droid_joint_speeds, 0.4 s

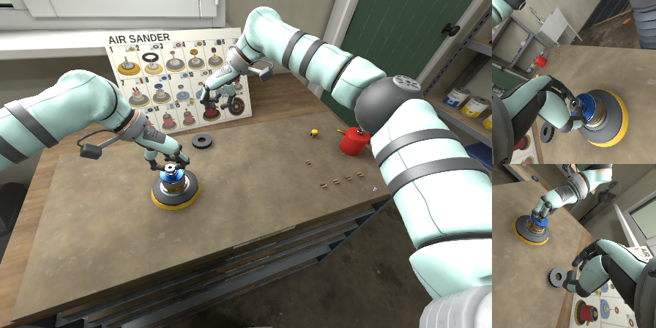R joints 98 51 -69 58 147 -87 -29, 649 -151 165, 0 1 -100, 18 98 1, 4, tips 14 27 90, 15 51 92, 5 36 62. L joints 90 38 -63 79 133 -83 -25, 537 -5 96, 0 1 -100, 23 97 1, 9, tips 16 -25 91, 14 -55 91, 5 -37 53. Torso joints 165. Base. Head -21 36. Camera 196 -32 476, 60 -29 -74, -35 -93 8

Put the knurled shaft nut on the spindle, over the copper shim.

[0.00, 0.00, 0.00, 0.01, 0.00, 0.01, 0.00, 0.95, 0.000, 0.000, 0.000, 0.000, 0.000, 0.000, 0.000, 0.000, 0.000, 0.21, -0.63, 0.10, -1.08, 0.91, -1.65, -0.99, 1.00, 0.000, 0.000, 0.000, 0.000, 0.000, 0.000, 0.000, 0.000, 0.000, 0.002, 0.000, 0.000, 0.000, 0.00, 0.00]
